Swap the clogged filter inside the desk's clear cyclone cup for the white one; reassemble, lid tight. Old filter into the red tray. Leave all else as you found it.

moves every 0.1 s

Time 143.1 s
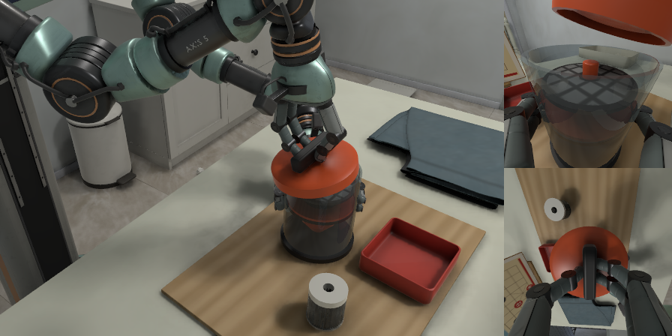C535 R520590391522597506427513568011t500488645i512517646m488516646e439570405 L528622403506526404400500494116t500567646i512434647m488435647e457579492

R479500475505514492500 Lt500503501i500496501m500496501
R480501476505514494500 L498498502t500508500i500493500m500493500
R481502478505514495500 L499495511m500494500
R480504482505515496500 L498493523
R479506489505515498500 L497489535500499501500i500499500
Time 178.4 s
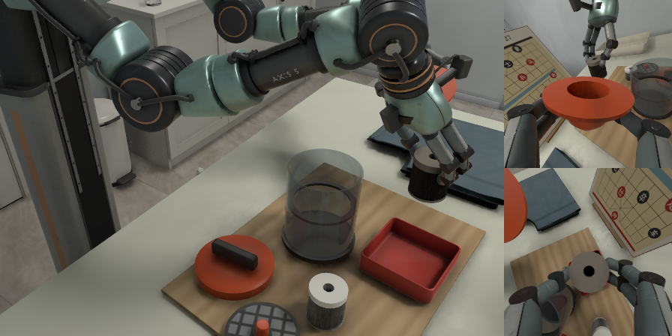C535 R562592386542588521546499411045t500469645i512531646m488531646e466569398 L570587431508535407409540507055t500536645i512464646m488464646e491579512

R499538497500500502500 L503497508504500494500
R499534499 L501498504
R499532501
R498526501
R498520501
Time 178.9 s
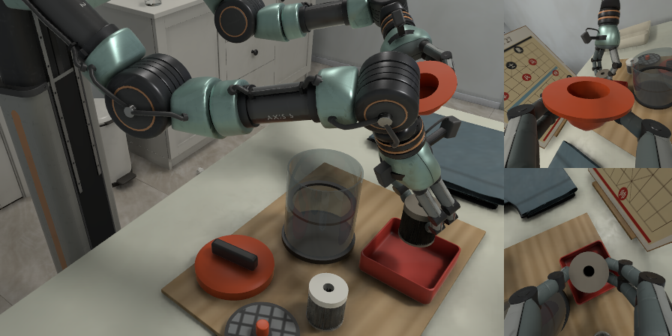C535 R562611385540589521546500411045t500469645i512531646m488531646e463572399 L571587433510538408411545509055t500536645i512464646m488464646e491579512

R499510501
R499502501
hold
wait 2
R499498500
R499497500
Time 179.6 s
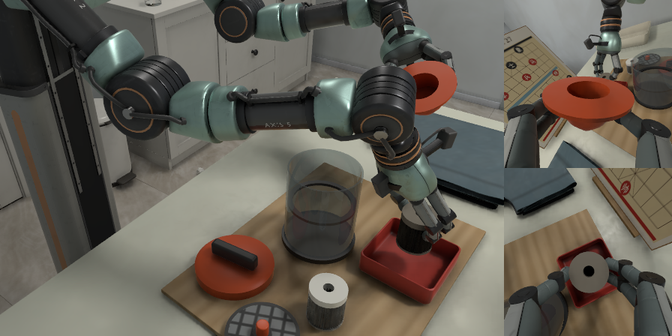C535 R562614385541589521546500411045t500469645i512531646m488531646e463572399 L571587433510538408411545509055t500536645i512464646m488464646e491579512

hold
hold
hold
R499506501
R499514501
R498518501
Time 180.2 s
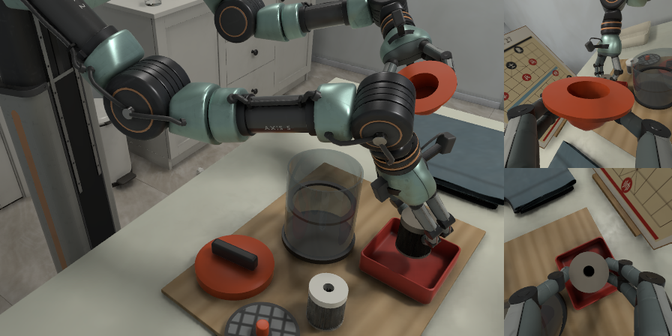C535 R562617385541589521546500411045t500469645i512531646m488531646e463572399 L571587433510538408411545509055t500536645i512464646m488464646e491579512

R498516500
R498515500
R498513500t500524493i500480495m500480495
R498508500t500508498i500493499m500493499
Rt500499500i500501500m500501500
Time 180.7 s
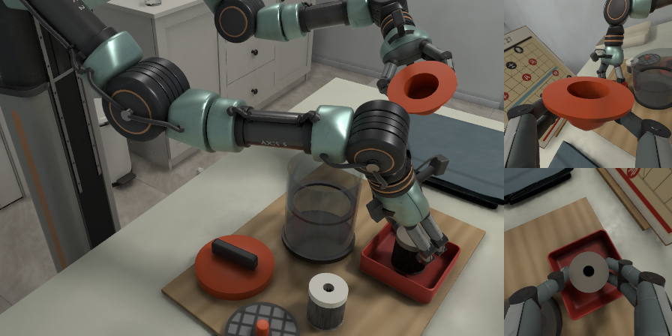C535 R562625385541589521546500411046t500468645i512532646m488532646e462573399 L571587433510538408411545509055t500536645i512464646m488464646e491579512

R499499501t500498500i500502500m500502500
Rt500498500i500503500m500503500
Rt500497500i500504500m500504500
Rt500497500
Rt500497500i500502500m500502500
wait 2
